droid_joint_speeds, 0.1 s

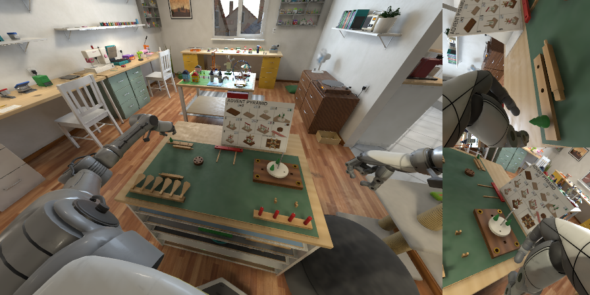R joints 78 79 -79 123 87 -41 11, 602 -222 242, 0 0 -100, 60 80 0, 6, tips 17 35 123, 18 67 124, 7 47 80, -11 44 71. L joints 17 61 -3 73 76 -47 -70, 660 698 80, 41 40 -82, -72 69 -2, 15, tips 15 -29 134, 16 -73 136, 7 -46 80, -11 -43 71. Torso joints 721. Base. Camera 130 40 648, 66 35 -66, 47 -88 0

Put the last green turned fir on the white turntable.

[0.00, 0.00, 0.00, 0.00, 0.00, 0.00, 0.00, 0.94, 0.000, 0.000, 0.000, 0.000, 0.000, 0.000, 0.000, 0.000, 0.000, 0.000, 0.000, 0.000, -0.02, -0.03, -0.01, 0.00, -0.02, 0.03, 0.00, 0.85, 0.000, 0.000, 0.000, 0.000, 0.000, 0.000, 0.000, 0.000, 0.000, 0.000, 0.000, 0.000, 0.000, 0.000, 0.000, 0.00]
